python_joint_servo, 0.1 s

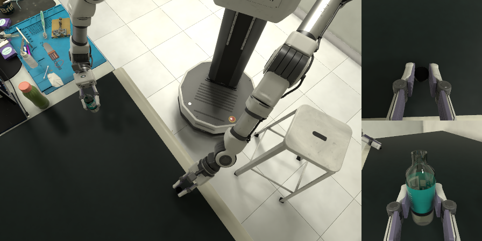R joints 87 39 67 98 -79 21, 634 -440 73, 75 63 -17, 64 -76 0, 33. L joints 87 -14 44 109 -17 56, 799 1 34, 63 -44 -64, -57 -82 0, 22. Torso joints 708. Camera 915 13 904, -38 -11 -92, -37 93 4
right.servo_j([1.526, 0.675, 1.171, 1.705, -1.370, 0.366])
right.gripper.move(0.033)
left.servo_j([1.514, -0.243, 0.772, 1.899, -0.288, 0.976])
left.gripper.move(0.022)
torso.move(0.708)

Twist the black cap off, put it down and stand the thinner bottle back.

right.servo_j([1.474, 0.701, 1.076, 1.692, -1.401, 0.429])
right.gripper.move(0.024)
left.servo_j([1.486, -0.241, 0.739, 1.881, -0.283, 0.988])
left.gripper.move(0.000)
